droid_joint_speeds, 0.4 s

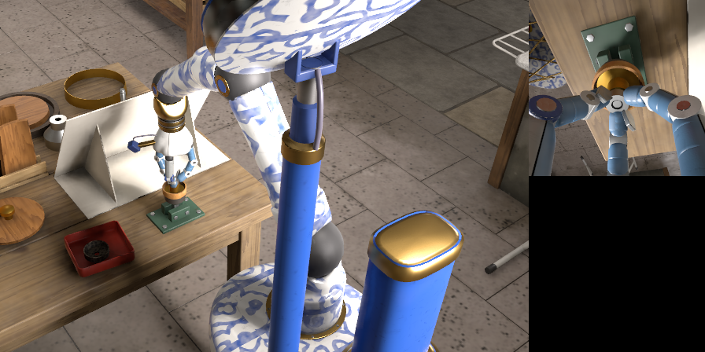R joints -15 28 -13 100 7 54 41, 522 37 918, -1 -1 -100, 74 -67 -1, 14, tips 0 -15 145, 15 7 146, -10 8 144. Torso joints 497. Base. Camera -637 643 1968, 63 -47 -62, -57 -82 4

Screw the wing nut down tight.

[-0.13, 0.02, -0.17, 0.00, 0.10, 0.00, 0.72, 0.93, 0.000, 0.004, -0.004, -0.005, 0.001, -0.003, -0.001, -0.005, -0.001, 0.000, 0.000, 0.000, 0.000]
